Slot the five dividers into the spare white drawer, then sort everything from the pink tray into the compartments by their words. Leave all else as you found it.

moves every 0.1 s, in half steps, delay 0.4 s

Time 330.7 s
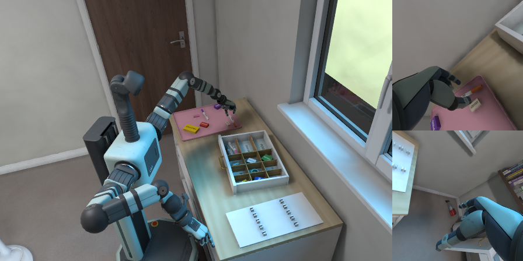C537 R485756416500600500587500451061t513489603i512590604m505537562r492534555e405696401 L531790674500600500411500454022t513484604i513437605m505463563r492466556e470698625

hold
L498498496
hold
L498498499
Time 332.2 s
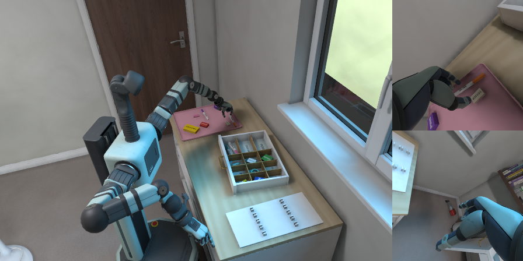C537 R486756416500600500587500451061t513489603i512590604m505537562r492534555e405696401 L529797679500600500410500455022t513484604i513437605m505463563r492466556e470705629

L497548501t500498500i500501500
L497548501t500499500i500502500
L497542498t500495500i500504500m500500499r500500499
L497532498t500499500i500501500m501500500
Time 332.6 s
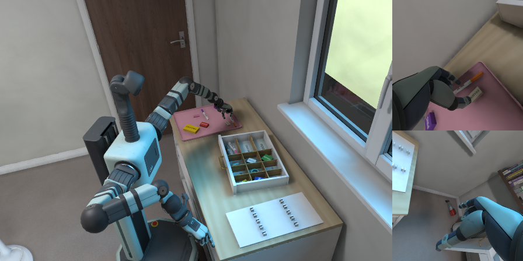C537 R486756416500600500587500451061t513489603i512590604m505537562r492534555e405696401 L528803679500600500410500456022t513484604i513437605m505463563r492466556e470709630

L498520499t500496500i500503500m501500500
L498510499t500496500i500505500m500500501
L498504499
Lt500496500i500505500m499500500
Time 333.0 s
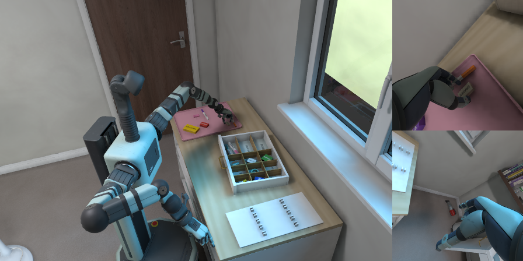C537 R486756416500600500587500451061t513489603i512590604m505537562r492534555e405696401 L528813679500600500410500456017t513481604i513439605m505463562r492466555e470717632

Lt500496500i500505500
Li500505500
Lt500496500i500505500
Lt500497499i500504499
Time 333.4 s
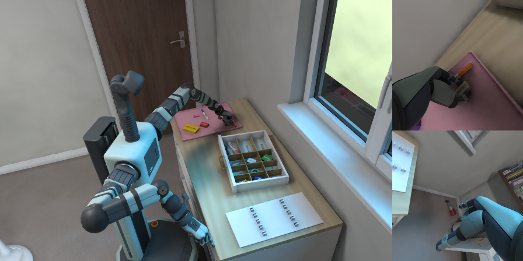C537 R486756416500600500587500451061t513489603i512590604m505537562r492534555e405696401 L528815679500600500410500456011t513478604i513444605m505463563r492466555e470718632

Lt500493498i501507497m500500498r500500498
L498496499t501489497i502511496m500500497
L498484499r500500497
L498468499t501488497m500500497
L499444497r500500498
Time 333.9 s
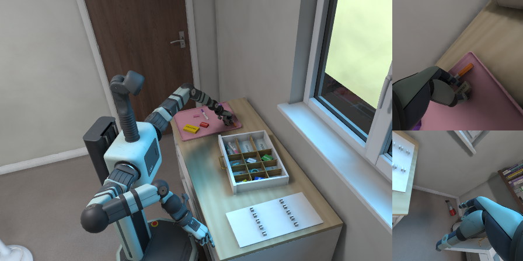C537 R486756416500600500587500451061t513489603i512590604m505537562r492534555e405696401 L528814679500600500410500456009t513476605i513447606m505463562r492466555e470718632

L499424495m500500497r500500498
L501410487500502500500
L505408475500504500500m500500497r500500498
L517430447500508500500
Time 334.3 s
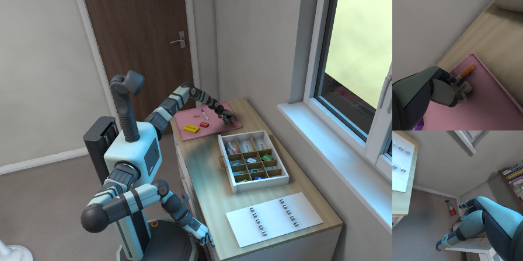C537 R486756416500600500587500451061t513489603i512590604m505537562r492534555e405696401 L528810679500600500410500456007t513475604i514448605m505463559r492466552e470713631

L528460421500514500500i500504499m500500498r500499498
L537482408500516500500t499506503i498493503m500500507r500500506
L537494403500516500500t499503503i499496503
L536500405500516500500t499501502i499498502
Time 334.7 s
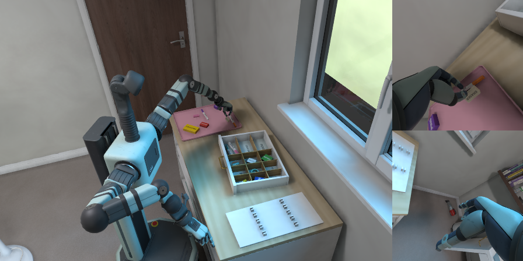C537 R486756416500600500587500451061t513489603i512590604m505537562r492534555e405696401 L530791675500600500409500458000t514466602i515456603m505463556r492466550e470697625

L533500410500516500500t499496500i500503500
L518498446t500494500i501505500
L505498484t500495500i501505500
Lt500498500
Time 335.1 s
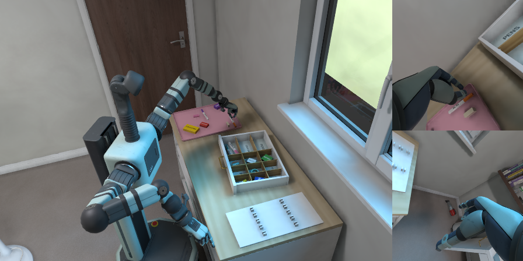C537 R486756416500600500587500451061t513489603i512590604m505537562r492534555e405696401 L538788655500600500405500469000t513470605i513451605m505463561r492466554e475691616

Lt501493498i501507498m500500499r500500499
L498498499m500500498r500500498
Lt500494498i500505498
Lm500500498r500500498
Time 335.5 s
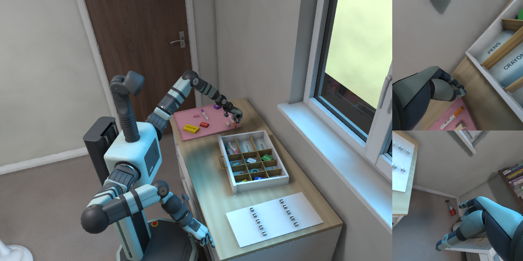C537 R486756416500600500587500451061t513489603i512590604m505537562r492534555e405696401 L542788645500600500403500474000t512465605i514455606m505463562r492466556e477690613

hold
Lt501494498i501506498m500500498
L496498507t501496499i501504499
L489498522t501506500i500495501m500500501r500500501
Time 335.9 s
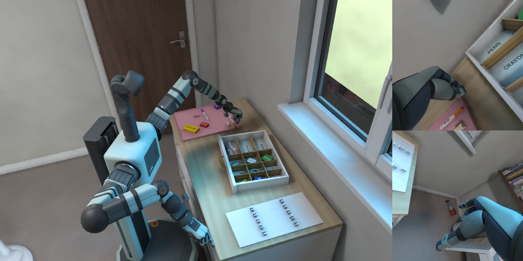C537 R486756416500600500587500451061t513489603i512590604m505537562r492534555e405696401 L542788645500600500404500474000t512465605i514456606m505463561r492466554e477690613

L480498542500502500500t500517500i499485500m500500503r500500502
L471498564t500520500i499481500r500500503
L462500582500502500500m500500502r500500502
L457500591500504500500
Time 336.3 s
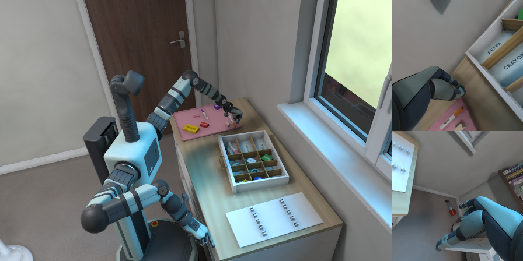C537 R486756416500600500587500451061t513489603i512590604m505537562r492534555e405696401 L541788646500600500403500474000t512464605i514455606m505463559r492466553e477690614

L458508589500504500500
L464524576
L474534555500502500500i499501500
L486536527
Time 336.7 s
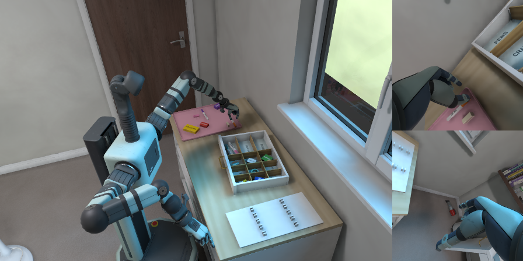C537 R486756416500600500587500451061t513489603i512590604m505537562r492534555e405696401 L535788661500600500403500475020t512483605i513438606m505463562r492466556e471695623

L496528507
hold
hold
Lt500499500
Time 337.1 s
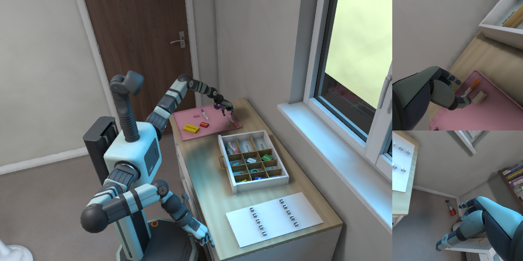C537 R486756416500600500587500451061t513489603i512590604m505537562r492534555e405696401 L528794676500600500403500478023t512485605i513436606m505463562r492466556e468706631

hold
L498498499
hold
hold
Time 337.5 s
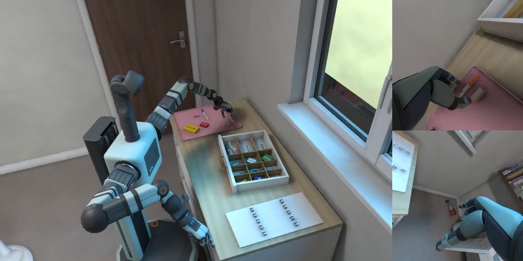C537 R486756416500600500587500451061t513489603i512590604m505537562r492534555e405696401 L528797677500600500403500478022t512485605i512437606m505463562r492466556e468707631

L497512498500498500500
L498526496502496501500
L497540498503494499500
L498550496503494499500t500497500i500504500
L497550498i500505499
L498542499t501492499i501510498m500500499r500500499
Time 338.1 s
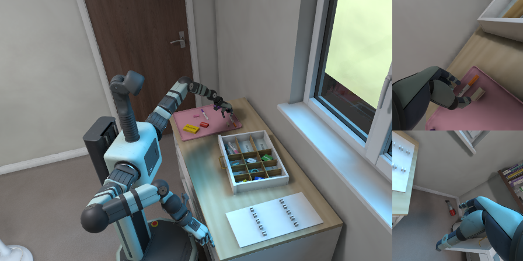C537 R486756416500600500587500451061t513489603i512590604m505537562r492534555e405696401 L528799676500600500403500477022t512484605i512437606m505463562r492466556e469709631

L498530499500500500500t500499500i500502500m500500501r499500500
L497522498t500499500i500501500m500500501r499500500
L498510499t500497500i500503500m500500501r500500501
L498504499t500495500i500505500r501500500
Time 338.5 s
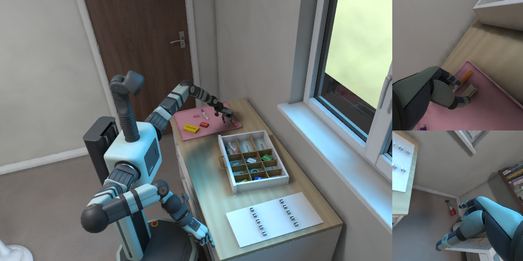C537 R486756416500600500587500451061t513489603i512590604m505537562r492534555e405696401 L528810676499600501404500474018t512482605i512440606m505463562r492466556e469716633

Lt500495500i500505500
Lt500495500i500504500
Lt500495500i501505500
Lt500495500i501505500
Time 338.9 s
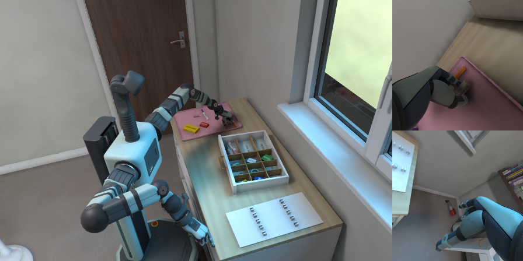C537 R486756416500600500587500451061t513489603i512590604m505537562r492534555e405696401 L528814676499600501404500474012t513479605i513444605m505463563r491466556e469719633

Lt500495500i501505500
Lt500498499i500502499
Lt500494498i500506498m500500499r500500499
Lt501490496i502510496m500500497r500500497
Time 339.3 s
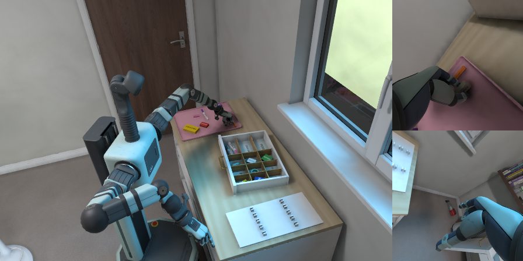C537 R486756416500600500587500451061t513489603i512590604m505537562r492534555e405696401 L528815676499600501404500474004t513473605i513450606m505463563r492466555e469719633

Lt501488496i502511496
L496498500i502512496m500500497
Lm500500497r500500498
Lr500500498
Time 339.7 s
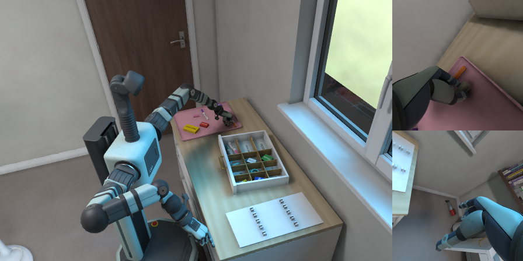C537 R486756416500600500587500451061t513489603i512590604m505537562r492534555e405696401 L528815676499600501404500474002t513472605i513451605m505463562r492466555e469719633

Lm500500497r500500498
hold
L498490499i502511496m500500497r500500498
L498476499
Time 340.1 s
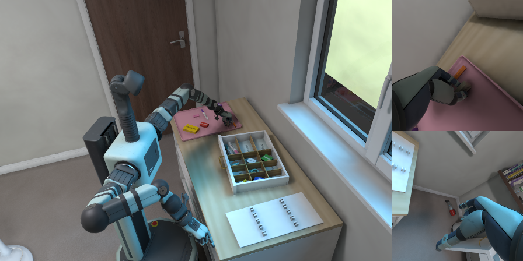C537 R486756416500600500587500451061t513489603i512590604m505537562r492534555e405696401 L528815676499600501404500474001t513471604i513452605m505463558r492466552e469719633

L499454497
L499430497m500500498r500499498
L502412489500502500500
L505404475
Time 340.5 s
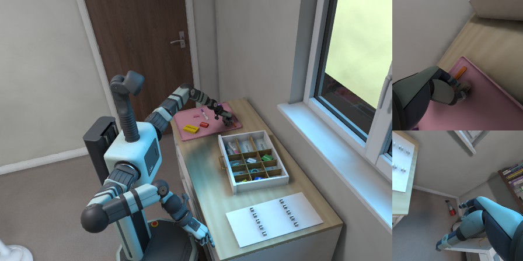C537 R486756416500600500587500451061t513489603i512590604m505537562r492534555e405696401 L528812676499600501404500474001t513471604i514452605m505463555r492466549e469717633

L516420454500506500500
L529452424500510500500m500499499r499499499
L535480407499512502500e519460460
L539494400499514502500
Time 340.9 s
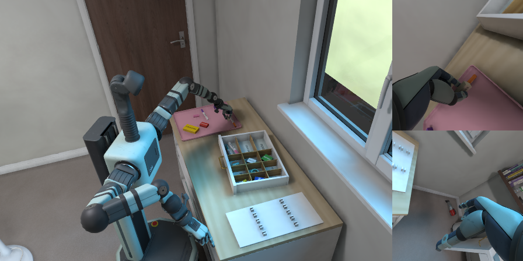C537 R486756416500600500587500451061t513489603i512590604m505537562r492534555e405696401 L529795674500600501403500475001t513471604i514452605m505463553r492465548e470703628

L539498400500514500500
L539500400500512500500
L537498399498512499500
L537498399498514499500
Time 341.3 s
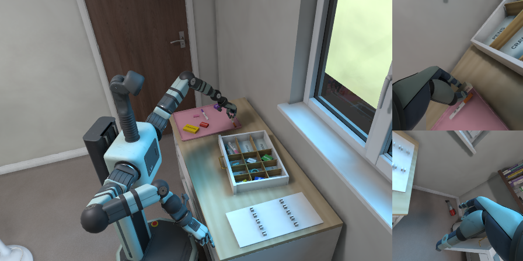C537 R486756416500600500587500451061t513489603i512590604m505537562r492534555e405696401 L537789655499600501401499483002t513471604i514452605m505462552r491464547e474693619

L539498400498514499500
L539500400500512500500
L539498400500512500500
L536498400500514500500
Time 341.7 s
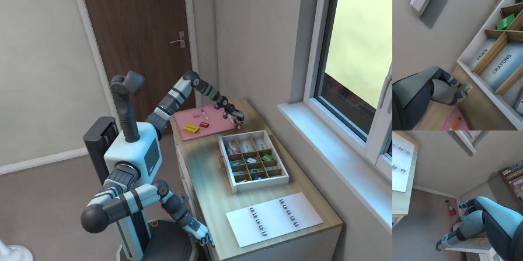C537 R486756416500600500587500451061t513489603i512590604m505537562r492534555e405696401 L546789633500600501400500493002t513471604i514452605m505462552r491464547e480689609

L536498400498514499500
L538498401498512499500
L538498401500512500500
L538500401500514500500t502489497
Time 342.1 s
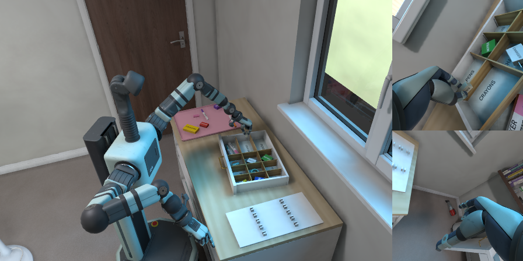C537 R486756416500600500587500451061t513489603i512590604m505537562r492534555e405696401 L555789611500600501400500503002t513471604i514452605m505462552r491464547e486688598

L538500401498514499500
L538498401498512499500
L538498401500512500500
L538498401500514500500
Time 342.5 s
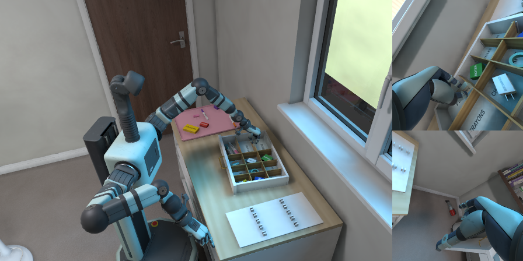C537 R486756416500600500587500451061t513489603i512590604m505537562r492534555e405696401 L564789588500600501401500513002t513471604i514452605m505462552r491464547e491690587

L538498401498514499500
L538498401498514499500
L534508411500512500500
L528524426500510500500
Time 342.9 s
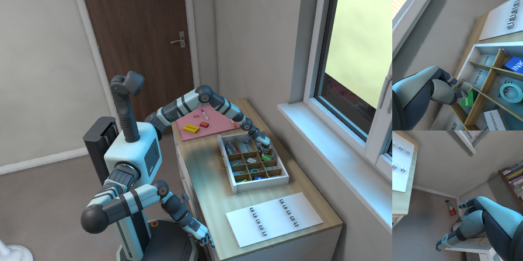C537 R486756416500600500587500451061t513489603i512590604m505537562r492534555e405696401 L573789566500600501403500523002t513471604i514452605m505462552r491464547e496694575

L518534450
L508536479
L501528498
hold
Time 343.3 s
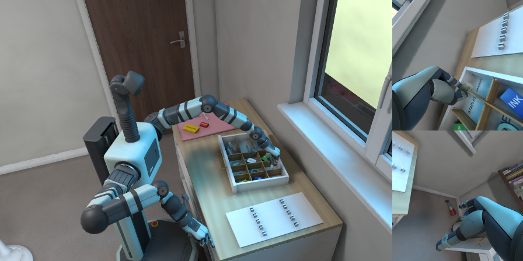C537 R486756416500600500587500451061t513489603i512590604m505537562r492534555e405696401 L581791547500600500405499532002t513471604i514452605m505462552r491464547e499704565

hold
L497498501
hold
L499500502500502500500
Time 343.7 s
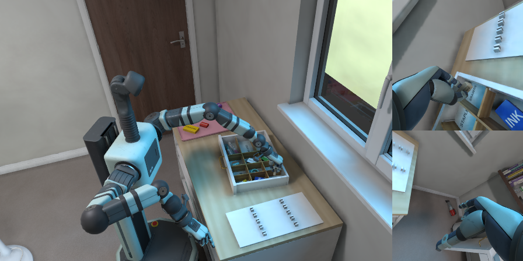C537 R486756416500600500587500451061t513489603i512590604m505537562r492534555e405696401 L582797544500600500405500532002t513471604i514452605m505462552r491464547e501709563

hold
L498498503
hold
hold
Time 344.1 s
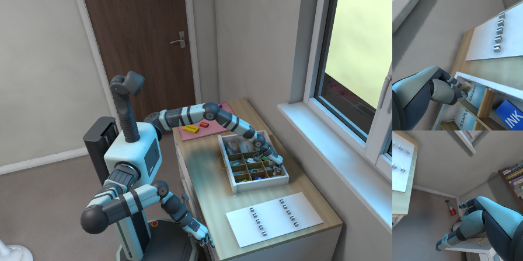C537 R486756416500600500587500451061t513489603i512590604m505537562r492534555e405696401 L582797543500600500406500533002t513471604i514452605m505462552r491464547e501710564

hold
L498498503
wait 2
Lt503489497
hold
